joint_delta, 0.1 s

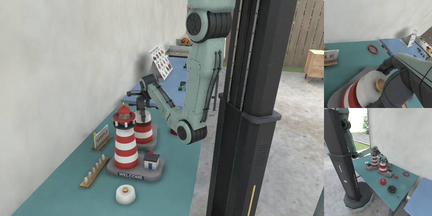R joints 74 0 113 -13 -79 20, 190 -477 182, 0 0 -100, -9 -100 0, 88, tips 20 3 149, 31 110 150, 8 110 150, -13 51 68. Torso joints 721. Base. Camera 475 758 810, -28 -86 -42, -95 30 1

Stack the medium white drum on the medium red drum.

R499494488499518505485t501524500i499489501m500487499r500499501 B500500500
